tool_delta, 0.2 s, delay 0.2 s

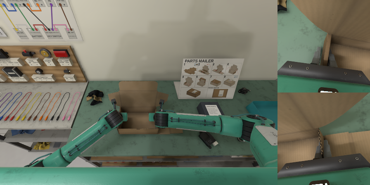R 115 719 399, -1 82 57, 100 0 2, 2. L -123 703 389, -1 83 55, 100 0 2, 19. Base. Head 0 50. Camera 738, 0 77 64, 100 0 0

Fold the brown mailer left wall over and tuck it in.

R490500513500500500498 L500497503500503499499
